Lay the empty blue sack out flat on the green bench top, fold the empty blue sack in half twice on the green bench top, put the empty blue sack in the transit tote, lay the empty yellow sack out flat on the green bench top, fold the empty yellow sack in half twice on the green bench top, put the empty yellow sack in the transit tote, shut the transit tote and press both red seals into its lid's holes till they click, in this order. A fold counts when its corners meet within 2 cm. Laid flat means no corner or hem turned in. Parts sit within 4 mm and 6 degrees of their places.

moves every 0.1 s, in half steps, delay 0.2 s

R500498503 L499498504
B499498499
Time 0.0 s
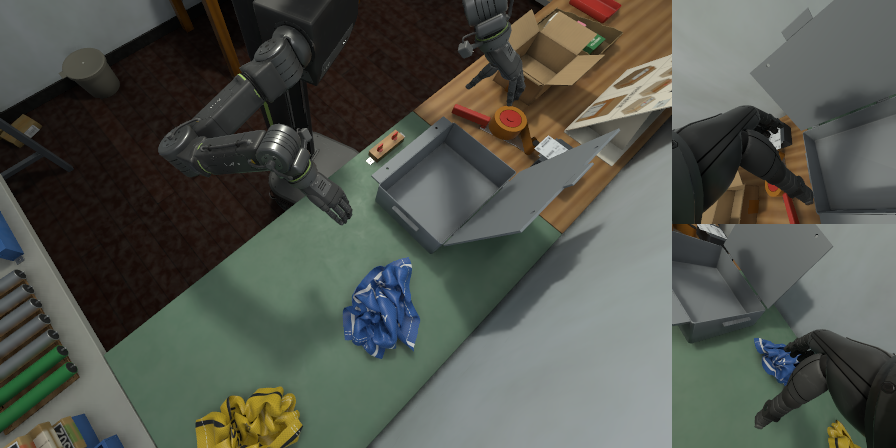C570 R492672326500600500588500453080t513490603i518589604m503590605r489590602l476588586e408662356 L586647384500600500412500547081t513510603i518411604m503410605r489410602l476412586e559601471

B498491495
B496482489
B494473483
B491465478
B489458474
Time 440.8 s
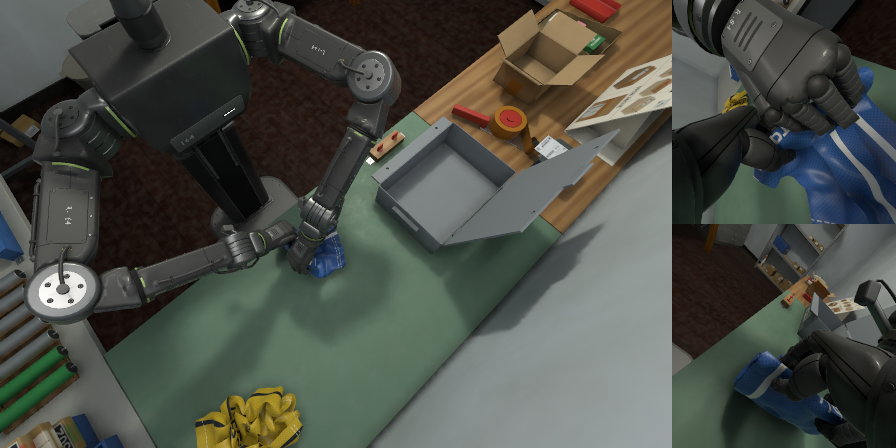C570 R460712318508599507574490566004t512529604i518545605m503545605r489542602l476541592e384633269 L474712302516599497574490566003t514464603i517446604m503450606r489452602l477451592e515625372

R431578439504500493500 L434578442504498493500e431608450
R437568445504500493500 L441566449504498493500e428584453
R455548463 L458546465e443552461
R474526481 L478524482e467528479
hold
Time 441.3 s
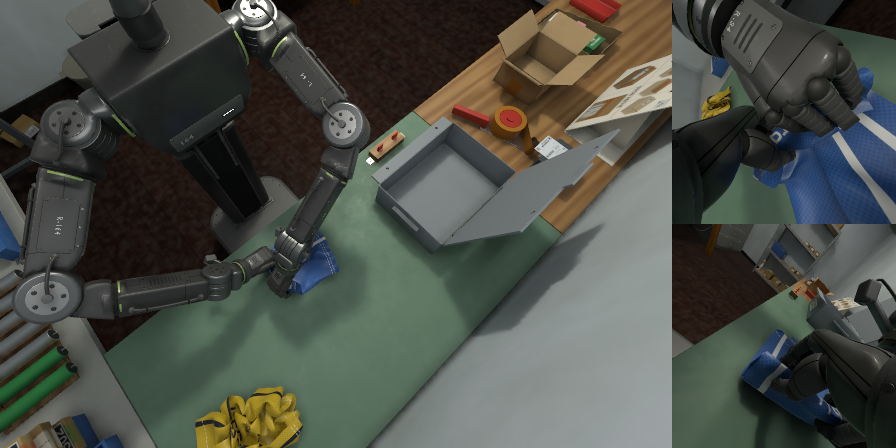C570 R445729305512599511574483566004t512529604i518545605m503545605r489542602l476541592e365648272 L459730289521598502574483566003t514464603i517446604m503450606r489452602l477451592e502644359

R499502501m500497499
hold
hold
Rt501510497
hold
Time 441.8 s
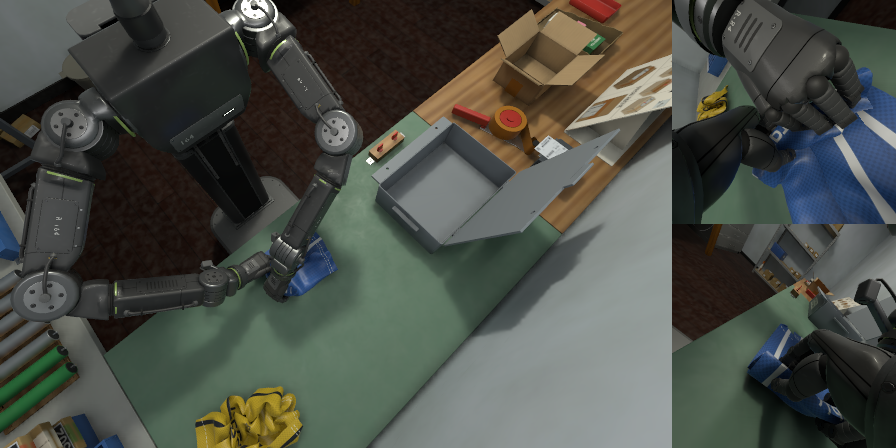C570 R443732303513598512573483566004t512529604i518545605m503545605r489542602l476541592e361651273 L457732287522598501573483566003t514464603i517446604m503450606r489452602l477451592e498647356

L503500503
hold
hold
hold
R499500501 L499500501t499494498i500502500
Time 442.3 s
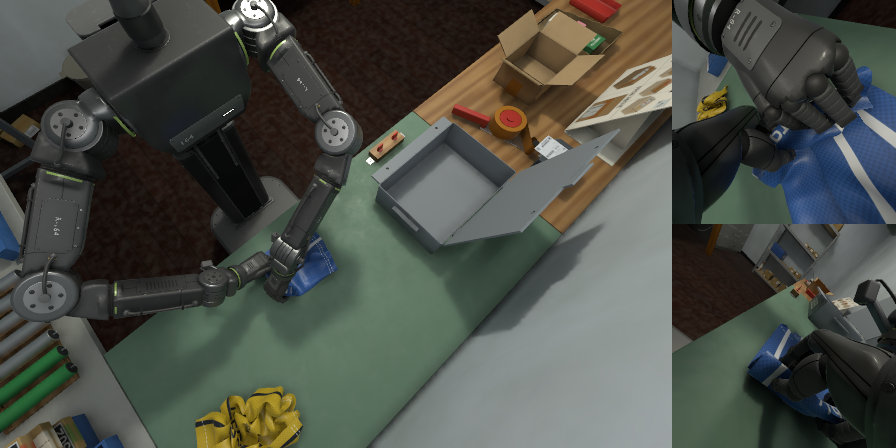C570 R443732303513598511573483566004t512529604i518545605m503545605r489542602l476541592e361651273 L457732287522598501573483566003t514464603i517446604m503450606r489452602l477451592e498647356

R497502500499500501500t501502499i499501500m500505500r499507501l497507502 L497502500499500501500t499502500i500497501m500498500r500494501l499494501
R496502499t500487501i500516501m500517501r499518502l497521503 L496502499t498518502i501488501m500485500r500485501l498483502
R496502499497500503500t500478501i499522501m500526501r500526501l499529501 L494502497497500503500t498529501i501482501m500481500r500476500l501477500
R494502497t500477500i500525499m500521500r500526499l502524498 L494502497t499528500i500484500l500481499
R494502497497500503500m500513499r501517498l503514497 L494502497497500503500t500517499m500488499l502491498
R494504497497500503500t500494500i500508499m500506499l502507498 L494502497r500495499l501495499
R494502497497500503500l501506498 L491502497497500503500t500502500i500499500
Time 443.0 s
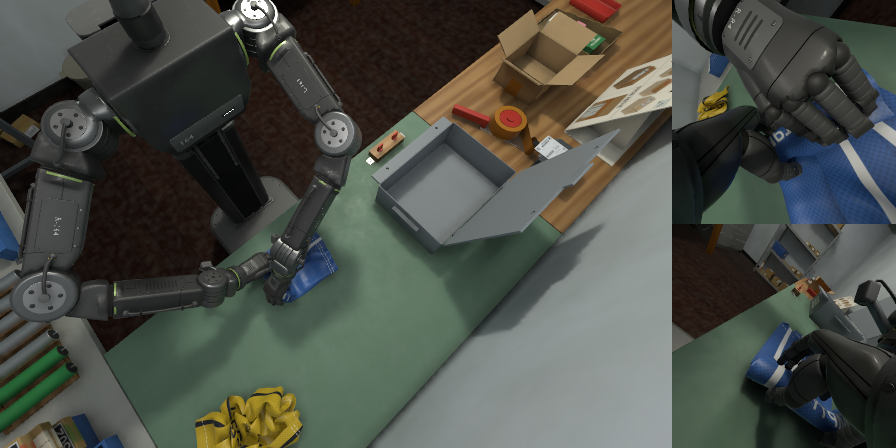C570 R442732302512599511574484566043t512511605i518566607m503567606r489566603l474567594e361651273 L457732286521598501573484566044t513488605i518430606m503433606r489431603l476429593e498648356

R489502492497500503500 L487502493497500503500m500498500
R481500488496500504500l500505499 L481502488496500504500
R476500482496500504500 L476500482494500503500
R473500479494500506500 L473500479493500504500
R473500476494500506500 L471500478e477526495
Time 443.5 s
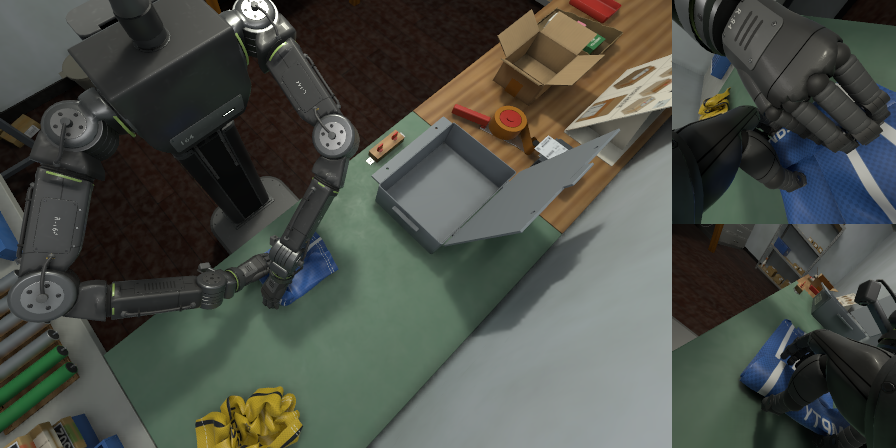C570 R440733301510599509574486566056t512505605i518574605m503573605r489574602l477573592e360650273 L455733285519598499574486566056t513495604i517427605m503427605r489426602l477424592e496650356

R473500476494500506500 L471500478494500506500e476532496
R473500476496500504500 L473500476494500506500e474538498
R471500475496500504500 L471500475e470538499
R468500472496500504500 L467500474496500504500e463540495
R464500468496500504500 L463500470e453540494
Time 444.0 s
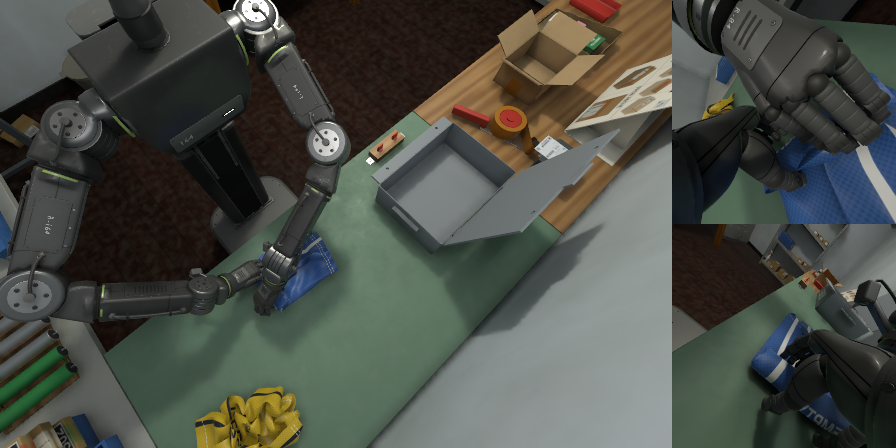C570 R434733296507600506574491566056t512505605i518574605m503573605r489574602l477576591e356648273 L449733280516599496574491566056t513495604i517427605m503426605r489426602l477424592e492654354

R460500467 L461500468496500504500e449540492
R458500465497500503500 L458498465e443534490
R460490467496500504500 L461488468494500503500e449526490
R466472470494500506500 L466472472494500503500e463514489
R476438479494502506500 L483438489493498504500e508492500
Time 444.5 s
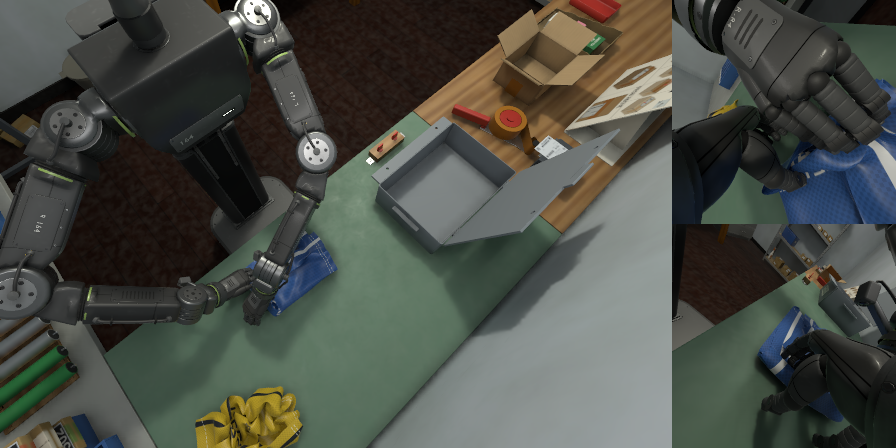C570 R428733290505600504574494567056t512505605i518574605m503573605r489574602l477576591e351647274 L443734274513599494574494566056t513495604i517427605m503426605r489426602l477424592e483662353

R484412490494506506500 L503410506494494506500
R491412497497520506500 L530408529496480507500
R493432502499534504500 L548426549499466507500
R490456502500544503500 L562450563500454506500
R489470500500550500500 L571462571503450506500
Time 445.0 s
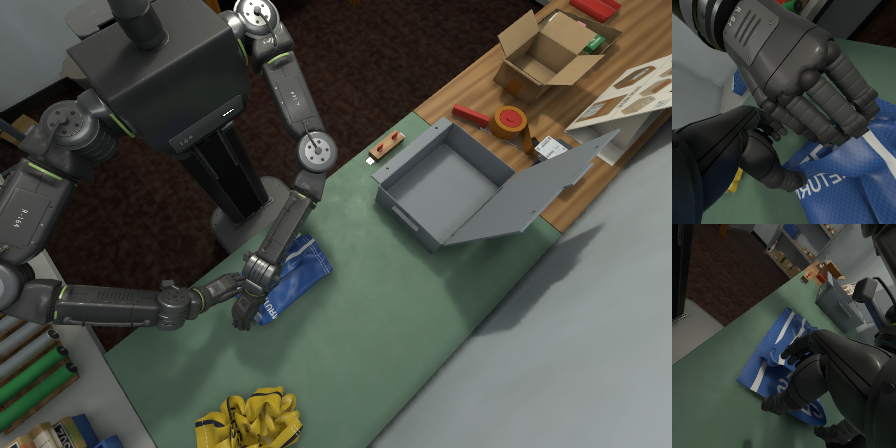C570 R422722285501600500577499564056t512505605i518574606m503573605r489574602l477576591e343640276 L439722271510599491572499569056t513495604i517427605m503426605r489426602l477424592e486661354

R489478500500552500500 L575470575503448506500
R489480500500552500500 L578474578503448506500
R490482502500552500500 L576476579503448506500
R493484502500552500500 L575480581503448506500
R499486504500552500500 L574482582503448506500e552504578
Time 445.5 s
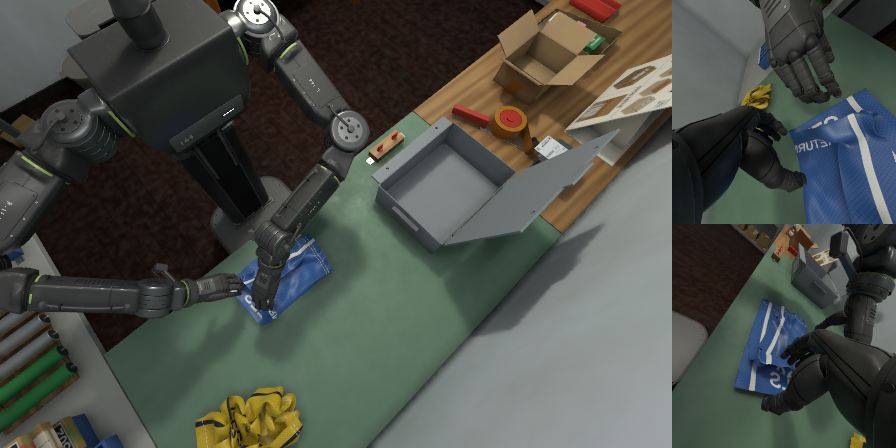C570 R420716284500600500593500536056t512505605i518574606m503573605r489574602l477576591e335636280 L453714283509599495547501588056t513495604i517427605m503426605r489426602l477424592e503659366

R501488504500552500500 L572486584503450506500
R506492506500552500500 L569492586503452506500
R509496506500552500500 L567496586503454506500
R513496507500552500500 L565498588501454504500e535498581
R514498505500552497500 L565500588501454504500e533494581
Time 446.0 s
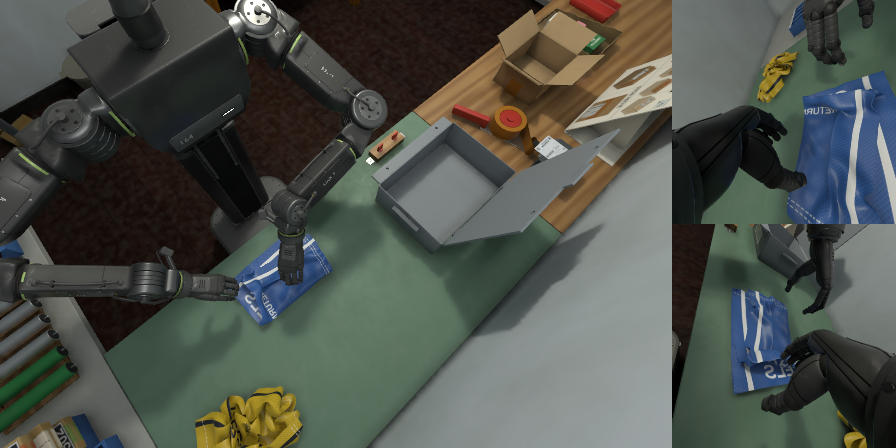C570 R419714284500600500600500505056t512505605i518574606m503573605r489574602l477576591e330636283 L466711297506600498517501599056t513495604i517427605m503426605r489426602l477424592e514661382

R516498507500552497500 L565502588500454506500e530492584
R516498507499554499500 L564502589500454506500
R516498507499554499500e532518484 L564502589500454506500
R514496505500550500500 L560500585501456504500
R510498504499536499500 L545502563501468504500
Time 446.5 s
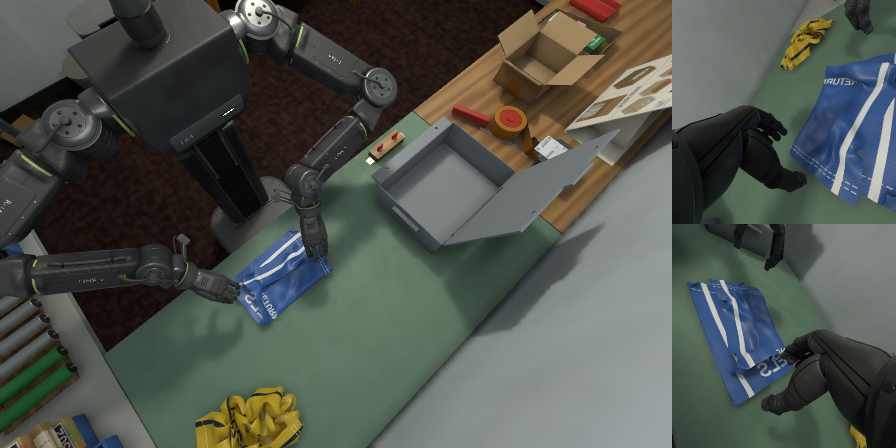C570 R422713285500600500594500466056t512505605i518574606m503573605r489574602l477576591e332639282 L480710315502600499483501598056t513495604i517427605m503426605r489426602l477424592e521660399

L525502538
L509502517501492501500
hold
hold
hold
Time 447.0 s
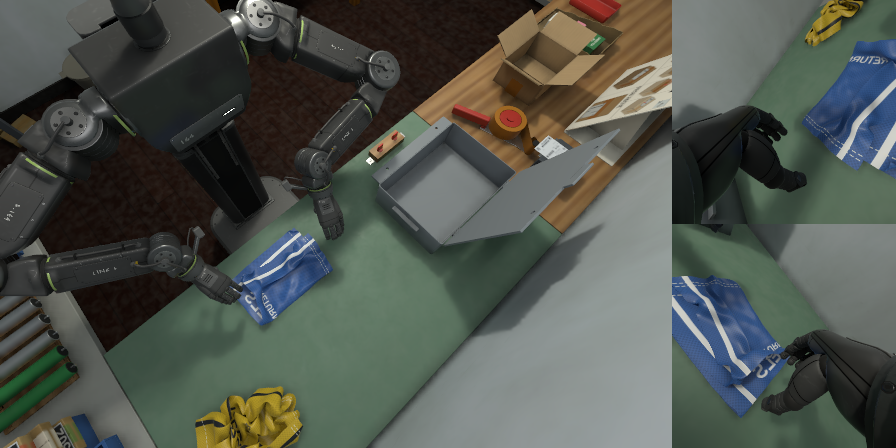C570 R424713286500600500584500445056t512505605i518574606m503573605r489574602l477576591e336641280 L488711326500600500463500593056t513495604i517427605m503426605r489426602l477424592e523660411

R513508510500492500500t500503500i500496500m500495500r500495500l500494500 L477510495494506497500t500493500i500506500m500506500r500506500l500506500
R527516518500484500500t500508500 L454522487489512497500t500488500i500512500m500511500r500511500l500511500
R537526525500478497500i500496500m500495500r500495500l500495500 L435532481484516496500t500488500i500512500m500512500r500512500l500511500
R541528526500474497500t500502500i500496500m500496500r500495500l500497500 L428536480482518496500i500503500m500501500r500505500l500504500
R543530528500474497500t500502499i500495500 L423536479480518495500t500501500i500501500m500501500l500501500e473544474
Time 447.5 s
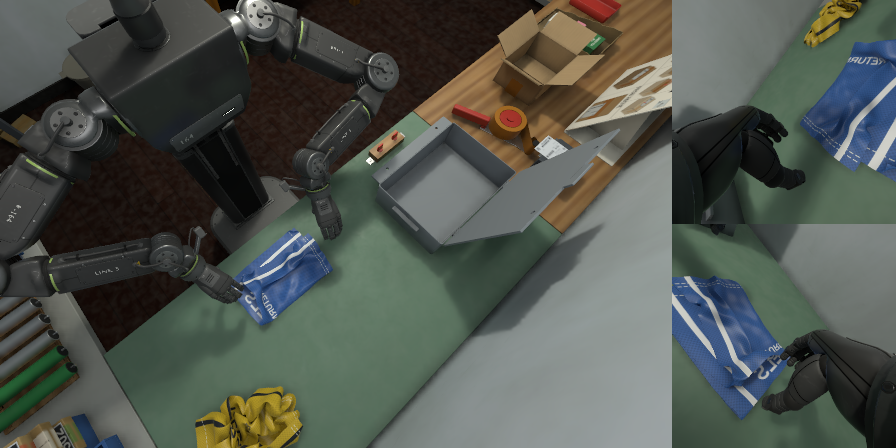C570 R425714286500600500585500448050t512507605i518571606m503570605r490571602l477571592e338642279 L486712325501600498465502594046t513490604i517432605m503431605r489431602l477431592e522662410

R543528528499474496500t501506499 L422536480480518495500t500501500i500501500m500501500r500501500l500501500
R543528528497474497500t500501500i500498500 L422536480480518495500t501489498i500508499m500506499l500502500
R541530526499474496500t500505500i500496500m500498500 L425536480480518495500t500498500i500502500m500502500
R541530526499474499500t500498500i500500499m500499500 L426538482480518495500t500493499i500504500m500502500
R537532525500474497500t500499500i500501500 L429540481482518496500t499504501i500498501
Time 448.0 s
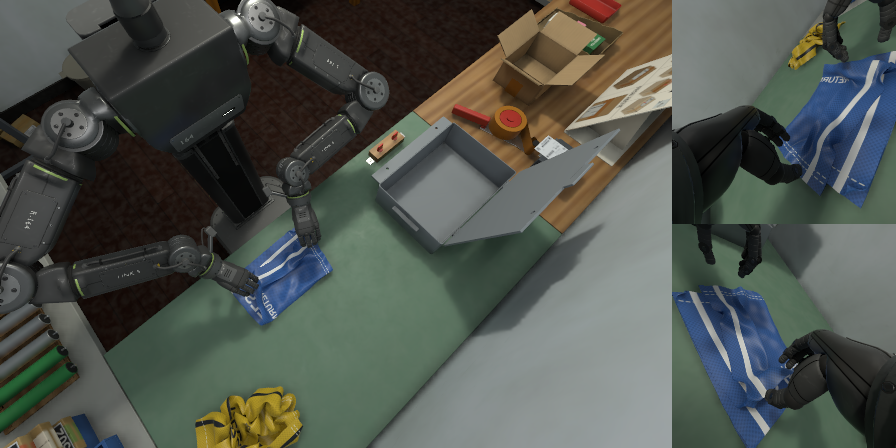C570 R434720291502600499593498464039t513515604i518566606m503566605r490566602l477568592e346646276 L471719320503599485477515596032t513483604i517439605m503438605r489438602l477436592e516671405

R530536521500480497500i500502500m500501500e541516492 L443542487486514497500
R519540512500486497500 L462544491490510499500i500498500
R509544506 L479546496
R500544503 L490544499e484514499
R494540497 L496540501e489510500
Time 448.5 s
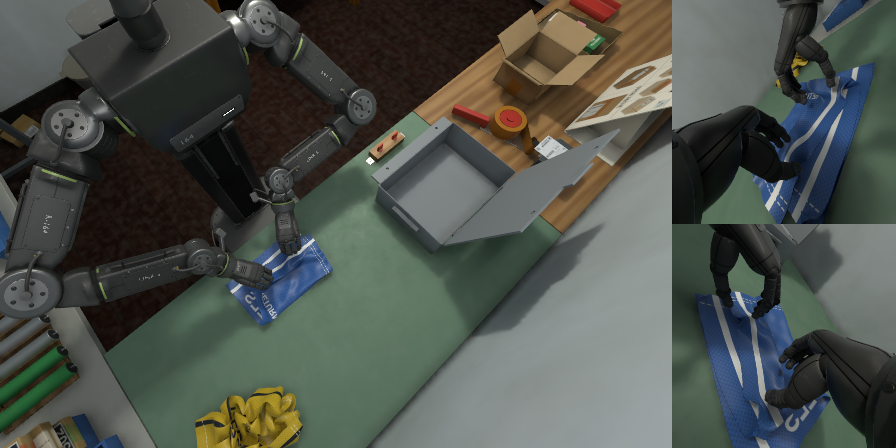C570 R441727295504600499598496479040t512513605i518566605m503566605r490566602l477568592e354650274 L459727316504597474488526596029t512481605i517440606m503440605r489438602l477437592e509680402

R487534493 L497534503
R480522483 L500522503
R474514478
R471508472
R468506469 L503510500t502504501
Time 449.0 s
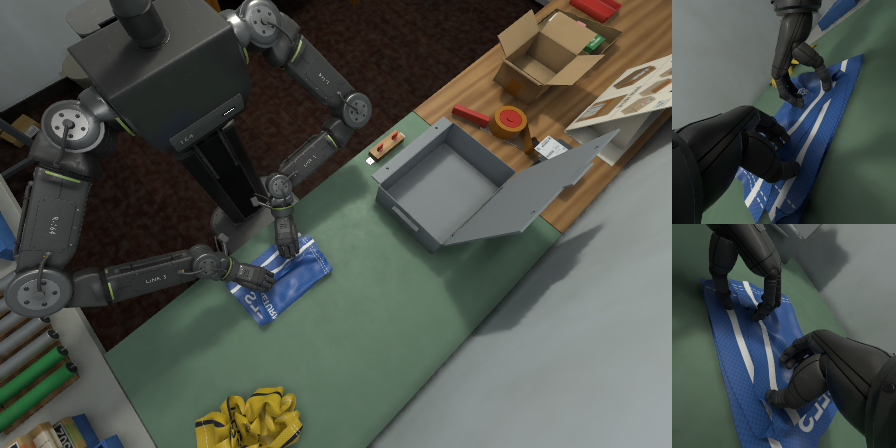C570 R440734294504600499598496480040t513513605i518566605m503566605r489566602l477568592e355654275 L457734316503596473489527596028t512480604i517440605m503440605r489438602l477437592e506682402

R467504468t496496500
R466504470t495494500 Lt501507501
R466504470t494493500 Lt500508502
R466504470t494492501 Lt500510502
R466504470t494491501 Lt500511502
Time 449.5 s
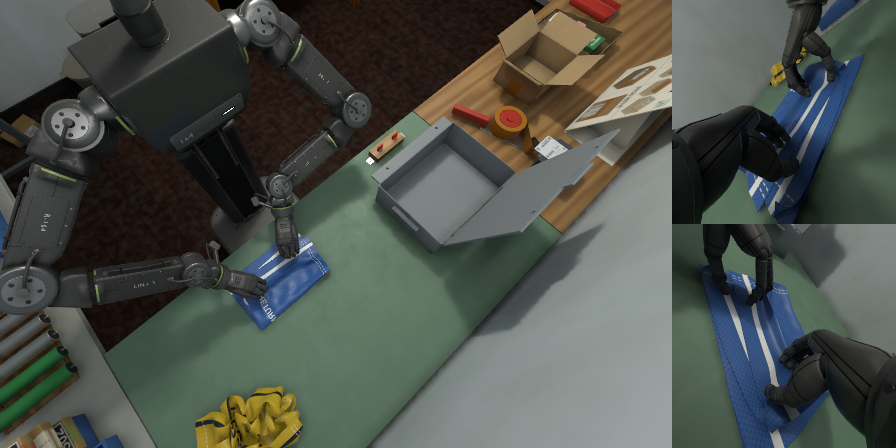C570 R434735289504600500598496480035t516518604i518566605m503566605r489566602l477568592e350651276 L457734316503596473489527596025t513477603i517440605m503440605r489438602l477437592e506682402

R467504471t494491501 Lt500512502
R473506476t493490500 L503504503t499513502
R481508485t492489500 L506500506t498514502
L507498510t498515502
R494510497t492489500 L510498515t497516501
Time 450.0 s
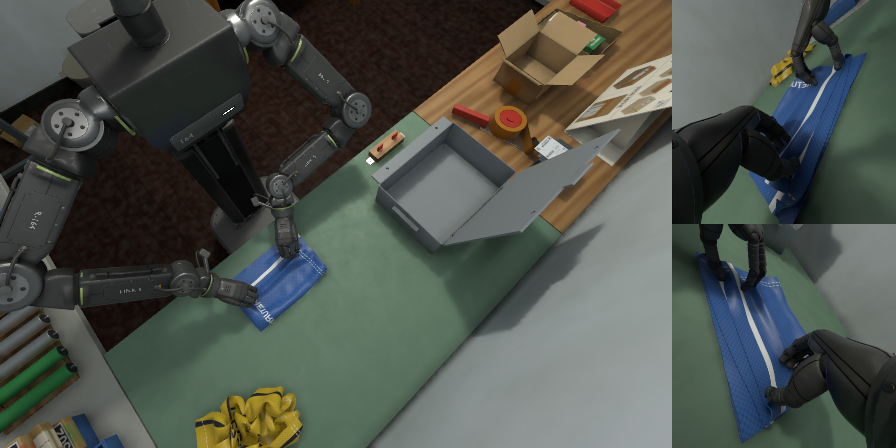C570 R428735284504600500598496480037t514516604i518566605m503566605r489566602l477568592e345648277 L457734316503596473489527596025t514477604i517440605m503440605r489438602l477437592e506682402

L513498524
Rt492488500 L515500531t495514500
Rt492488500 L518502534
Rt492487500 L518502534t495511500
L518504534t495509500
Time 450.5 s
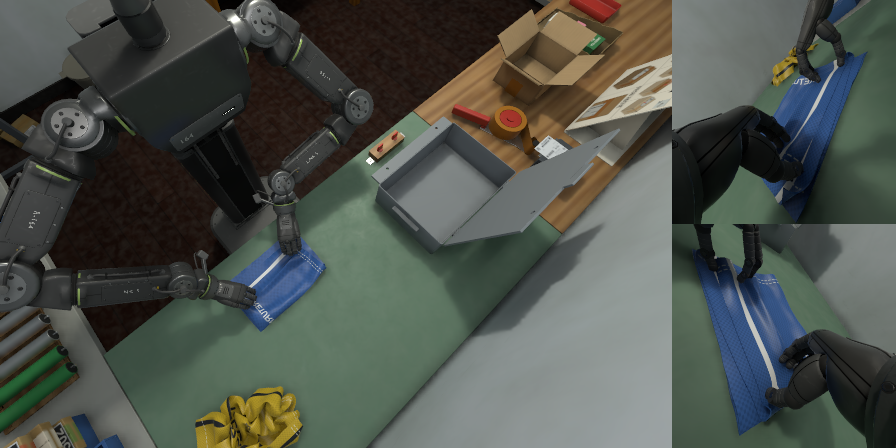C570 R428735283504600500598496480038t513515604i518566605m503566605r489566602l477568592e344648277 L459733319503596473488527595031t515484605i517440605m503440605r489438602l477437592e508681405

Rt492487500 L518504534
L515506531t495507500e513490527
R494510497t493487500 L512506525
R494506497 L509504517t495506500
R494500497t493487499 L504498513
